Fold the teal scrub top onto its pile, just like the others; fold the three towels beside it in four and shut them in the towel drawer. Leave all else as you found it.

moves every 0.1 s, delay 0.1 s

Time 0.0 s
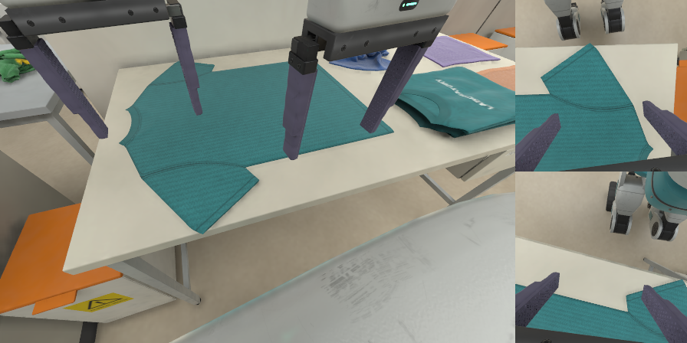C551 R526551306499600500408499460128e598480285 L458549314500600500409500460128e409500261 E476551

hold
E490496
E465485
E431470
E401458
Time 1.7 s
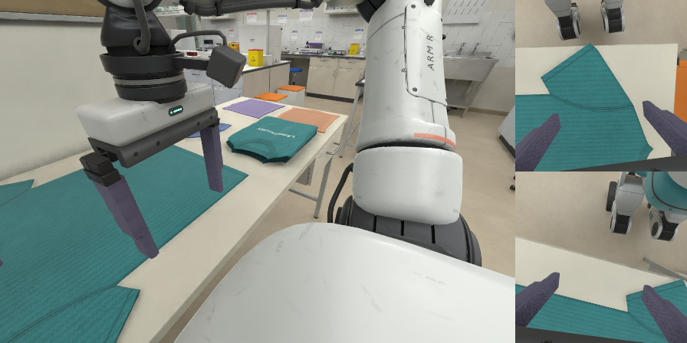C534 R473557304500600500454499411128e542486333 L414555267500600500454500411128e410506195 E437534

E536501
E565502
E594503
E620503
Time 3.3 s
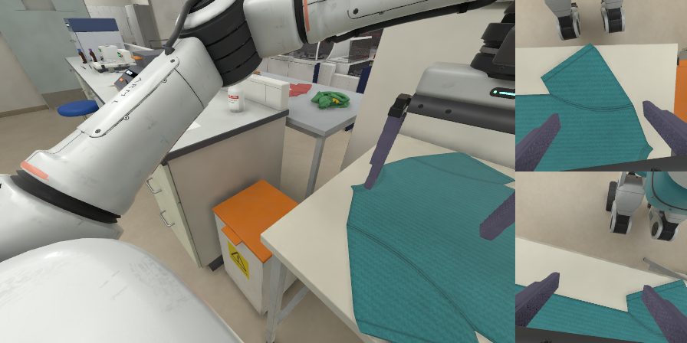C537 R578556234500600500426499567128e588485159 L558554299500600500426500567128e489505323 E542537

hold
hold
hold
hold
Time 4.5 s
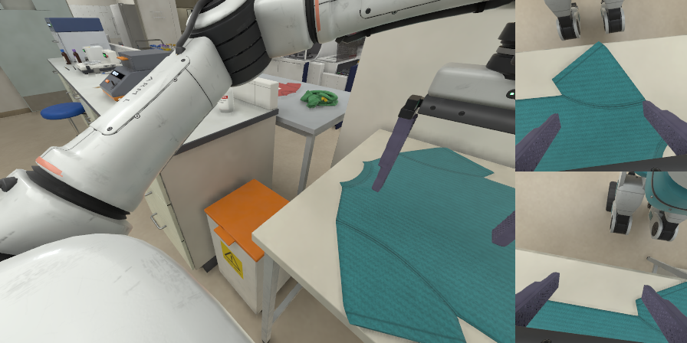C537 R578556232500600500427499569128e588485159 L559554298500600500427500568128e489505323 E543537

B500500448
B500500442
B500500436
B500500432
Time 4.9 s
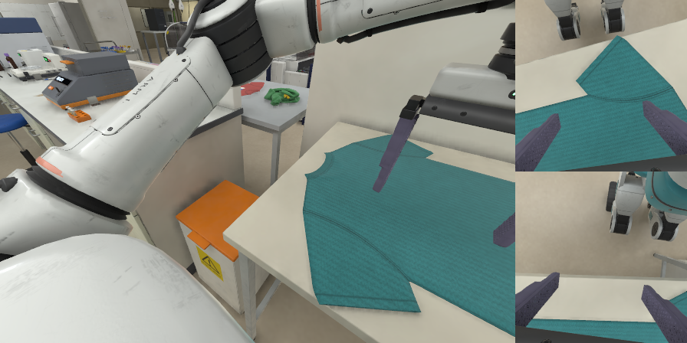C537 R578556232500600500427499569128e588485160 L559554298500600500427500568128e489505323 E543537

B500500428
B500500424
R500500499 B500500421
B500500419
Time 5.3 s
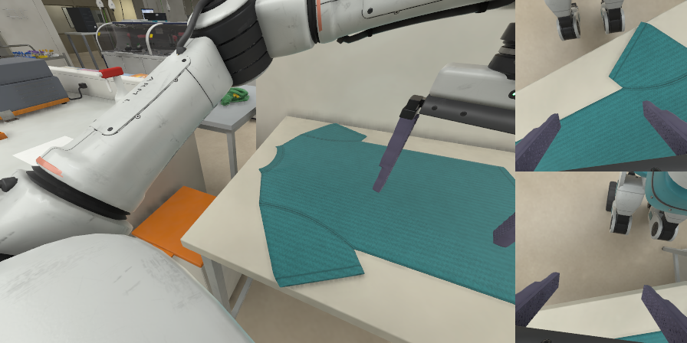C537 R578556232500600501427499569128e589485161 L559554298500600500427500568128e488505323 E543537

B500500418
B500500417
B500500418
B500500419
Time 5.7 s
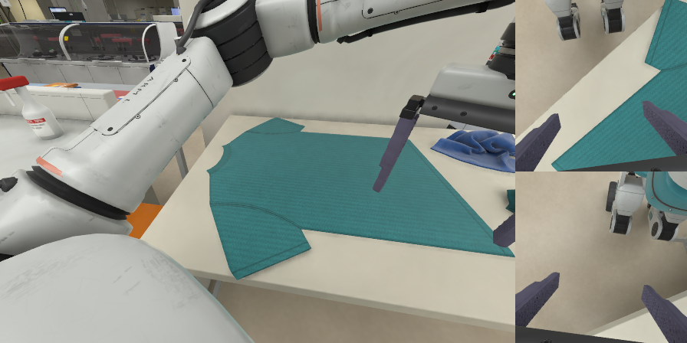C537 R578556232500600501427499569128e589485160 L559554298500600500427500568128e488505323 E543537

B500500420
B500500422
B500500425
B500500429
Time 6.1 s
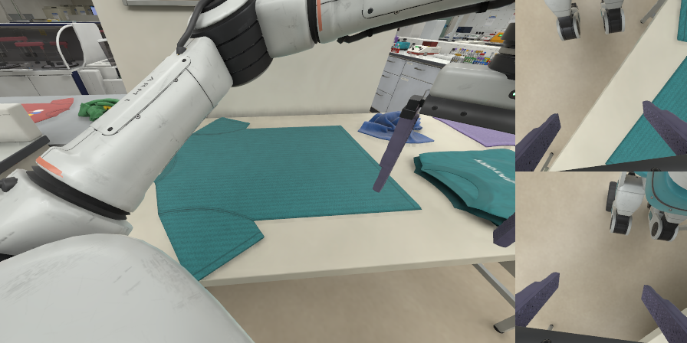C537 R578556232500600501427499569128e589485160 L559554298500600500427500568128e488505323 E543537

B500500434
B500500439
R500500501 B500500444
B500500450
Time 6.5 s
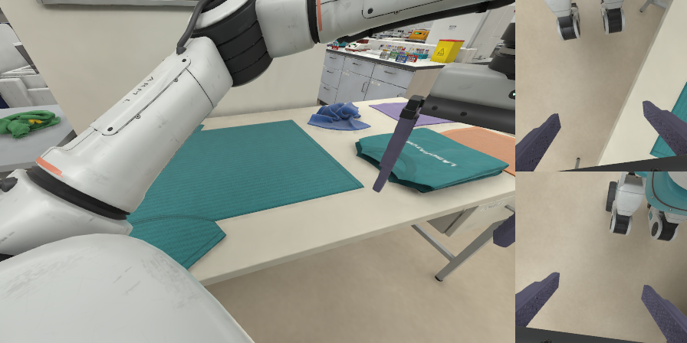C537 R578556232500600501427499569128e588485159 L559554298500600500427500568128e489505323 E543537

B500500457
B500500464
B500500471
B500500478
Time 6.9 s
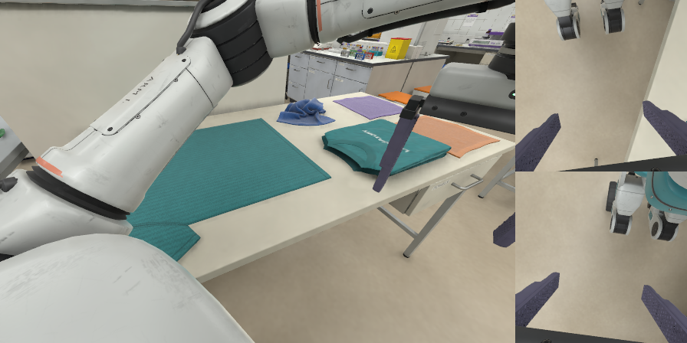C537 R578556232500600501427499569128e588485159 L559554298500600500427500568128e490505323 E543537

L499500501 B500500486
R500500501 B500500494
B506500499
B518500500
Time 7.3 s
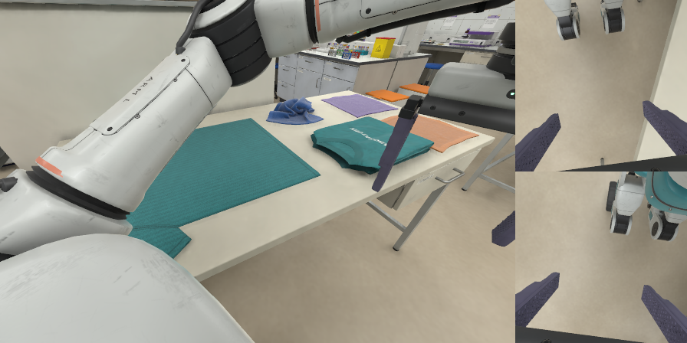C537 R578556233500600501427499569128e587485158 L559554298500600500427500568128e491505323 E543537

B533500500
B546500500
B554500500
B558500500
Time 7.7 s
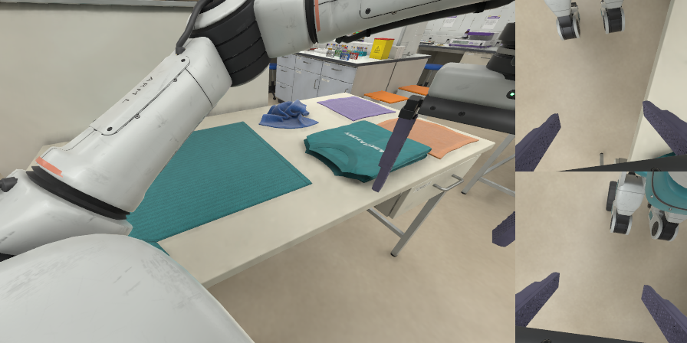C537 R578556233500600501427499569128e585485156 L559554298500600500427500568128e489505321 E543537

B558500499
B553500499
B544500500
B532500500
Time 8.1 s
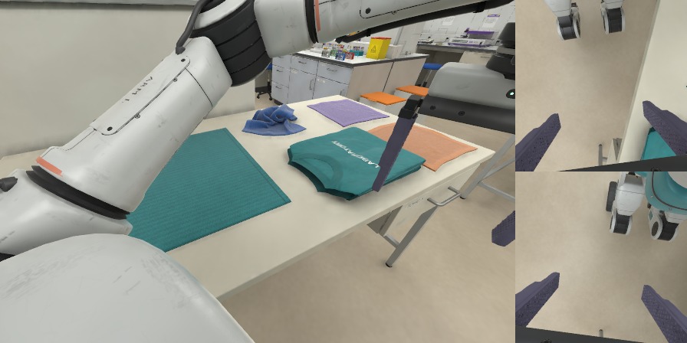C537 R578556232499600500427499569128e585485156 L559554298500600500427500568128e489505321 E543537

B518500500
B505500502
B499500507
B498500515
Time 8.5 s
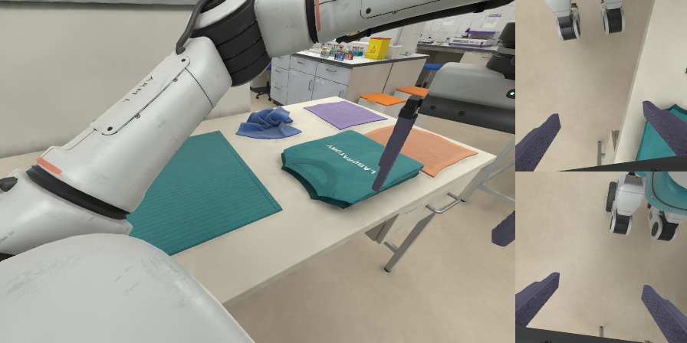C537 R578556233499600500427499569128e587485158 L559554298500600500427500568128e491505323 E543537

B500500523
R500500501 B501500532
L499500501 B501500539
B500500547
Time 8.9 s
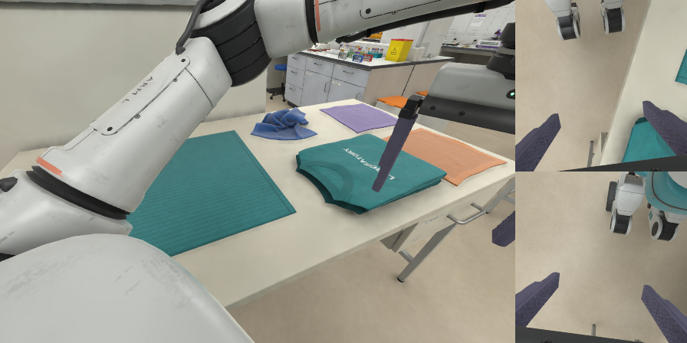C537 R578556233500600500427499569128e586485156 L559554298500600500427500568128e493505323 E543537

B500500553
B500500560
R500500501 B500500565
B500500570
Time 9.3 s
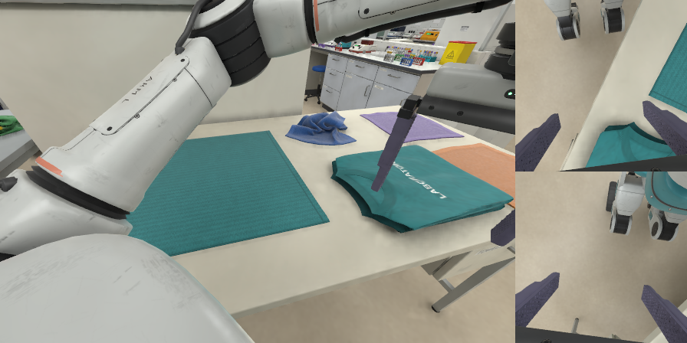C537 R578556233500600500427499569128e585485155 L559554299500600500427500568128e493505323 E543537

B500500574
B500500577
B500500579
B500500581
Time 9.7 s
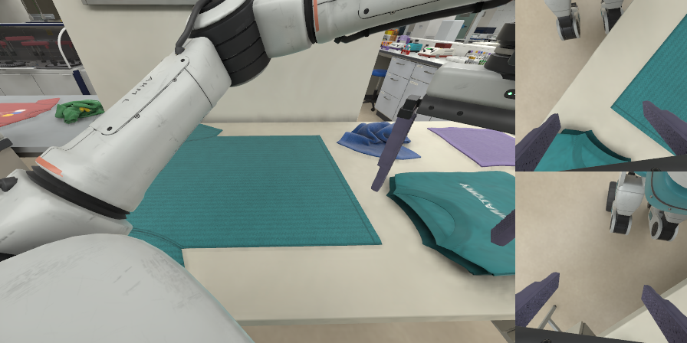C537 R578556233500600500427500569128e587484158 L559554299500600500427500568128e491505323 E543537

B500500582
L499500501 B500500582
B500500581
L500500500 B500500579
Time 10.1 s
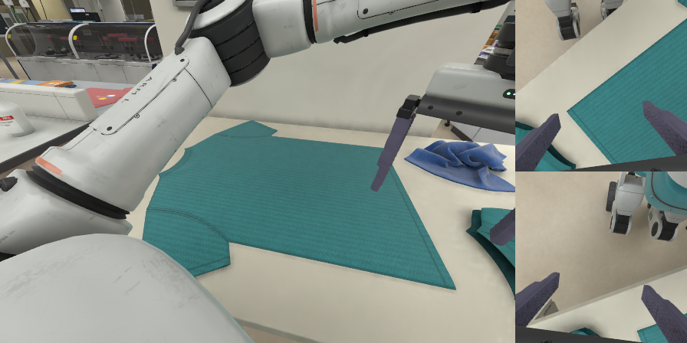C537 R578556233500600500427500569128e585484155 L559554299500600500427500568128e494505323 E543537

B500500576
B500500572
B500500567
B500500562
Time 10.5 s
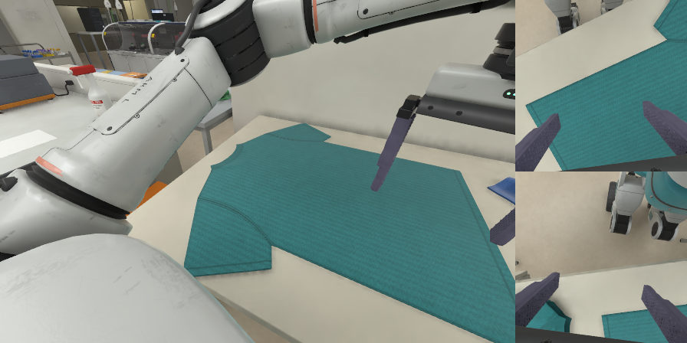C537 R578556233500600500427500569128e587484158 L559554299500600500427500568128e491505323 E543537

B500500557
B500500551
B500500544
R500500499 B500500536
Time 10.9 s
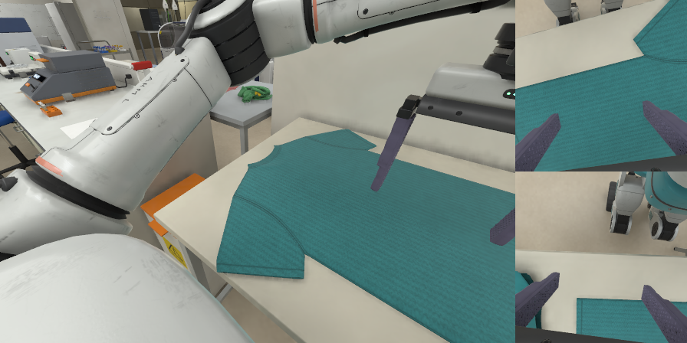C537 R578556233500600500427500569128e587484158 L559554299500600500427500568128e491505323 E543537

L501500499 B500500528
B500500520
B500500512
hold
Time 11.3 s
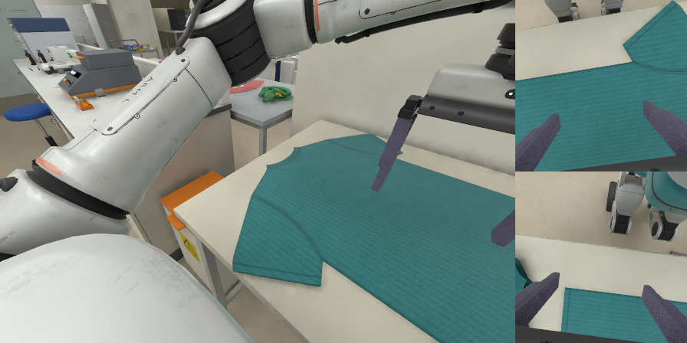C537 R578556233500600500427500569128e587485158 L559554298500600500427500568128e491505323 E543537

hold
B500500500
E489503
E463510
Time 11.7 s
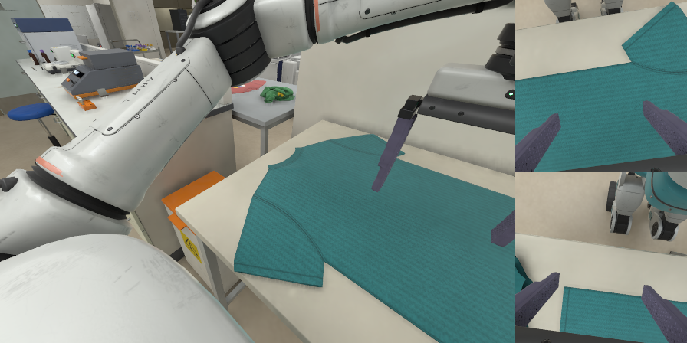C537 R578556233500600500427499569128e587485158 L559554299500600500427500568128e491505323 E543537

E428519
E398527
E381532
E382532
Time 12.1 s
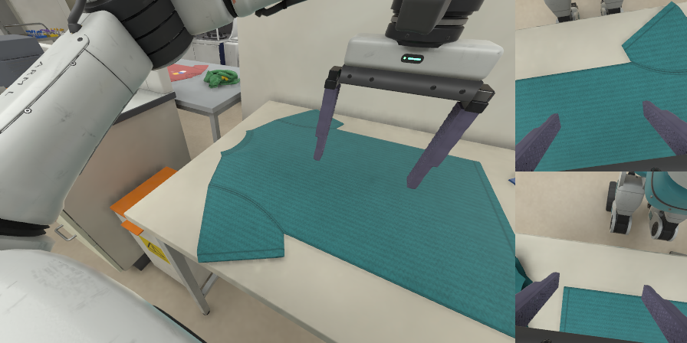C542 R573554258500600500410499543128e604483190 L535552315500600500409500543128e462504317 E525542

E400527
E433518
hold
hold
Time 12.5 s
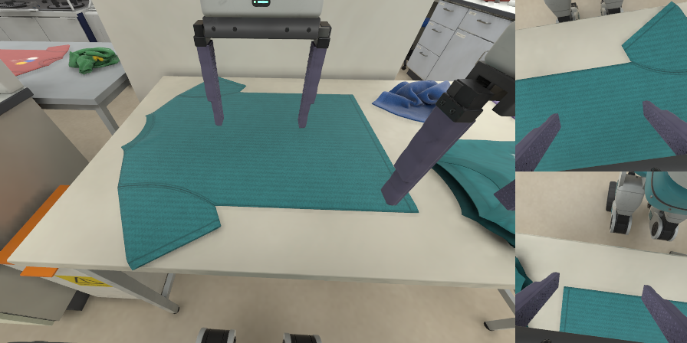C548 R555552287499600500400499502128e611481238 L497550323500600500400500502128e429501296 E501548

hold
hold
hold
hold
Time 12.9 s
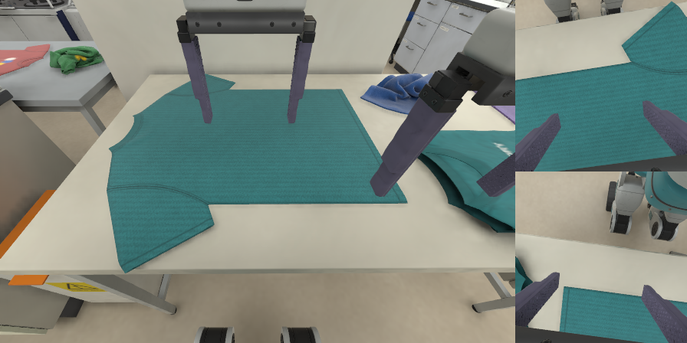C548 R554552288499600500400499501128e611480239 L495550323500600500400500500128e428501295 E500549

hold
hold
R502499501500501500500
R505498501501502500500
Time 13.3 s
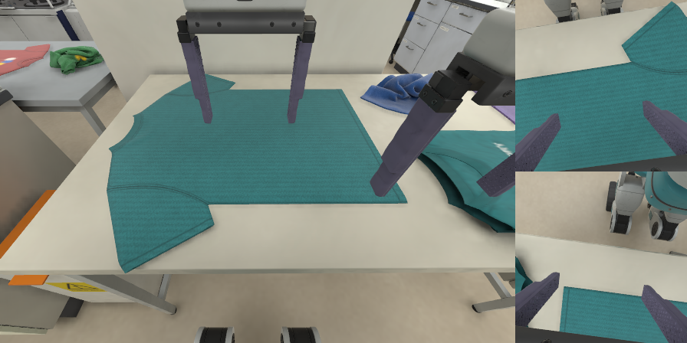C548 R554552288499600500400499501128e611481239 L495550323500600500400500500128e428501295 E500549

R508498502502503501500e504502492
R511497503502504501500e505503489
R514496503503505501500e507505487
R516495503503506501500e509506485
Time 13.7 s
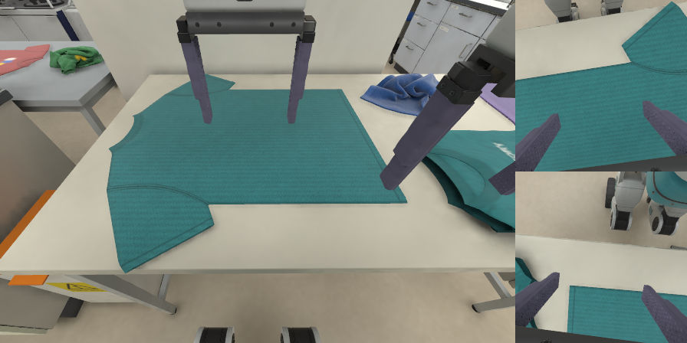C548 R559550289498600503400498507128e614482235 L495550323500600500400500500128e428501295 E500549

R518495503503507502500e509507483
R520496503504508502500e510510481
R522496502504508502500e512512480
R523497502504508503500e513515480
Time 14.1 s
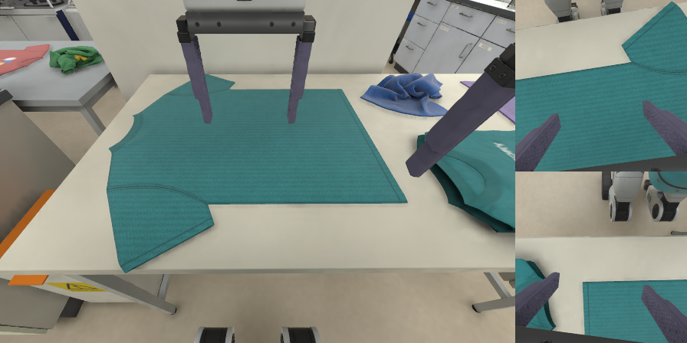C548 R567548290495599509402493518128e619487227 L495550323500600500400500500128e428501295 E500549

R523498501504508504500e513517479
R522500500504508505500e513520480
R521501500504508505500e513523482
R519503500503507506500e513525485
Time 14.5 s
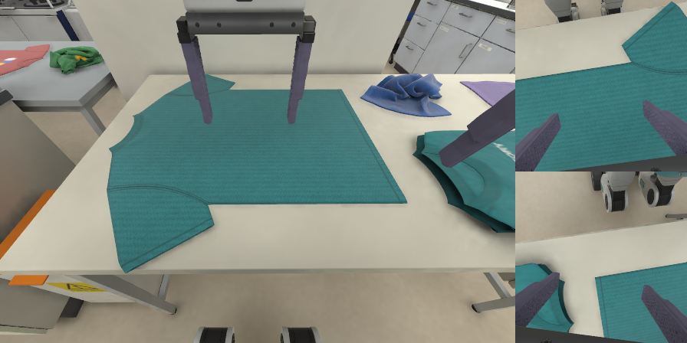C548 R576548290489598515405485528128e624494220 L495550323500600500400500500128e428501295 E500549

R517505500503506506500e512527487
R514508501502505506500e512528490
R511510502502504506500
R507510503502503507500e511531498
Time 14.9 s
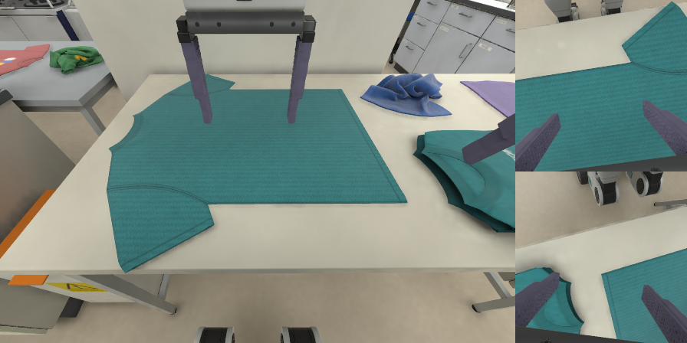C548 R583551291481596521410475535128e629506214 L495550323500600500400500500128e428501295 E500549

R503511504502501506500e510532503
R499512505501499505500e509530508
R495513506500498505500e508529512
R492512508501497504500e506526516
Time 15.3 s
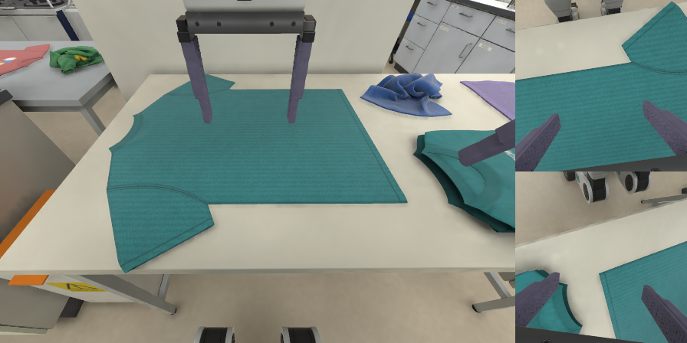C548 R583556293471593523413464534128e635523216 L495550323500600500400500500128e428501295 E500549

R489511509501496503500e505525520
R486510510501494501500e504521525
R485508510501493500500e503515527
R484506510501493499500e500512527
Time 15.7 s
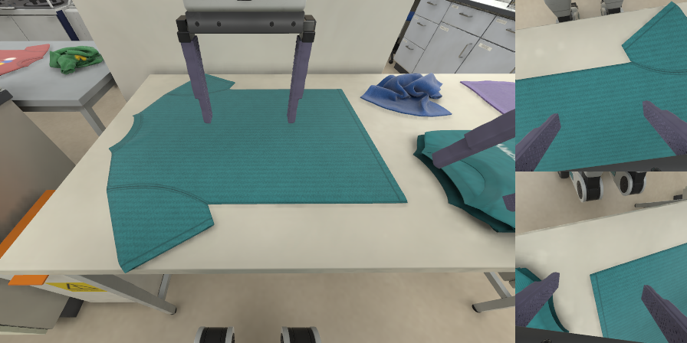C548 R577561297466592521412461526128e636532226 L495550323500600500400500500128e428501295 E500549

R484505510501493497500e499509528
R484505510501493496500e497503528 Le499498500
R485503510502493495500e496498525 Le499499499
R487501509502493494500e495494524 Le500501499
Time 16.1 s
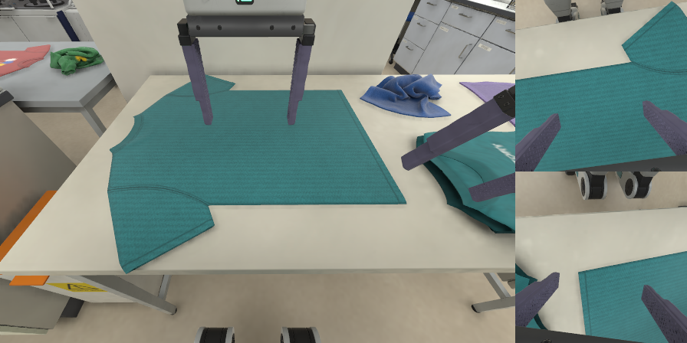C548 R571563301469593520408465517128e636535236 L495551323500600500400500500128e428501295 E500549

R488501508502494493500e495493522
R490499508502494492500e495489520
R492499507502495492500e494488519
R495498507503496491500e494488517
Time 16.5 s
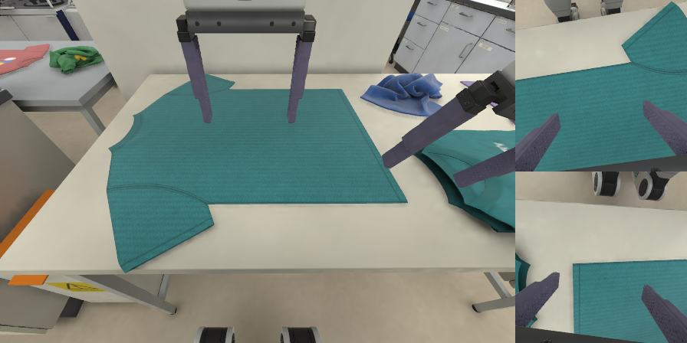C548 R566562305478595520403476507128e633531246 L495550323500600500400500500128e428501294 E500549

R497498506503496491500e494487514
R498497506502497492500e494484511
R499497506502497493500e494485509
R500497505502498493500e495488508
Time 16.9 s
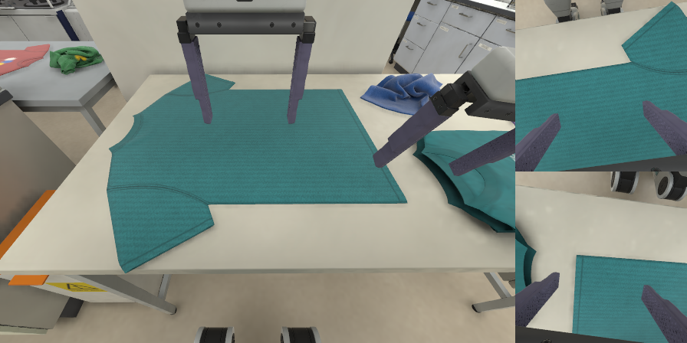C548 R565562308489597522401489501128e631525253 L495550323500600500400500500128e428501294 E500549

R500497504502499494500e495488506
R501497504502499495500e496490504
R501498503502499496500e497493503
R501499502501499497500
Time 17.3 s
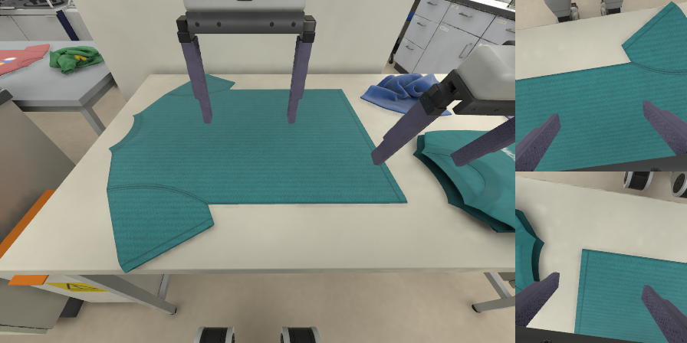C548 R565560310497597525400497499128e628519255 L495550323500600500400500500128e428501294 E500549

hold
R500499501500500499500
hold
hold
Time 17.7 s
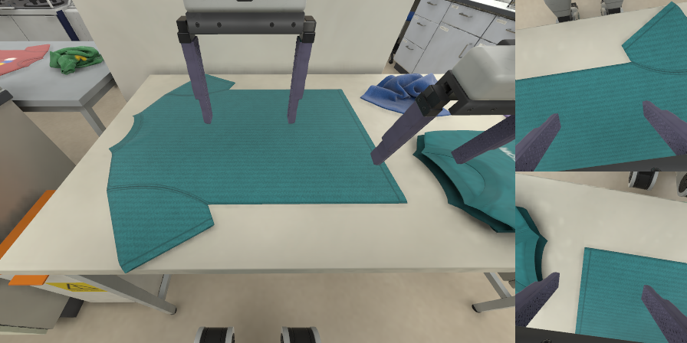C548 R565560310500597526400500499128e627518257 L495550323500600500400500500128e428501294 E500549

R500500500500500500460 L499500500500500500460
R500501500501500500460 L496502497500500500460
R500503500501500500460 L492504493500500500460
R501504500 L485506488501500500460
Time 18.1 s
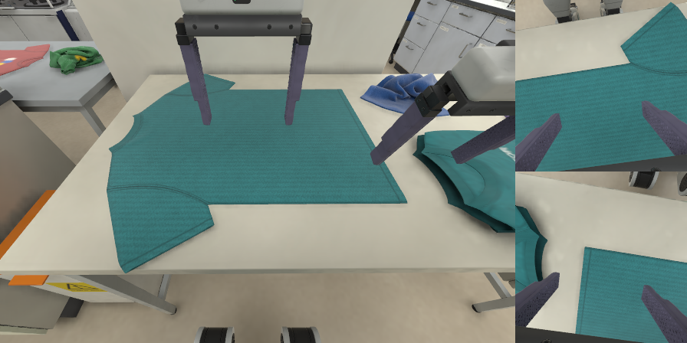C548 R565560310500596526400500499128e627518257 L494551322500600500400500500114e427501294 E500549

R501506501501500500500 L479508483501500500460
R500508502502500500460 L472511478501499500460
R500510502502500500460 L468514475502499500460
R501511502502500500475 L465516472502500500472
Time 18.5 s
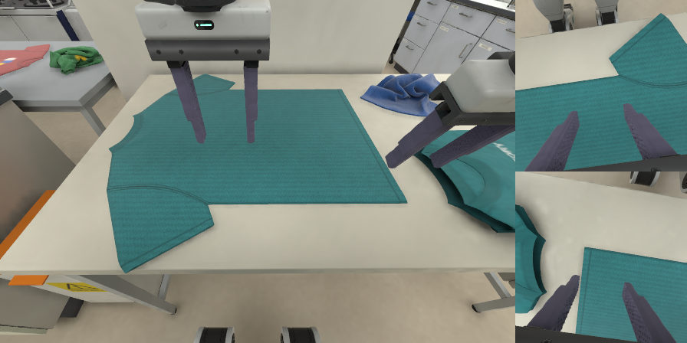C548 R566563311500596528400500499056e628520256 L484555314500600503400500500059e416503292 E500549

R501512502502500500500 L463517470501500500500
R501512502502500500500 L462518470501500500500
R501512502502500500500 L462518470501499500500
R501513502502500500500 L463519471501499501500e463511475
